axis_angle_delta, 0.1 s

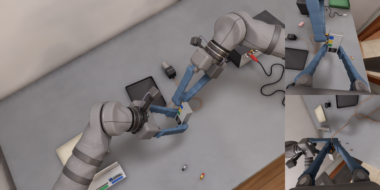R 530 -19 175, -20 75 -63, -1 -64 -76, 7. L 490 8 140, 1 -71 -70, -100 0 0, 37. Camera 113 148 967, 52 -8 -85, -37 -92 -14

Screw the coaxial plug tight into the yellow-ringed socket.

right position: 0.0 0.1 0.0; rotation: -1.00 0.02 0.00 6.5; gripper: 0.5
left position: 0.0 0.3 0.3; rotation: 1.00 0.01 0.00 6.4; gripper: 2.0
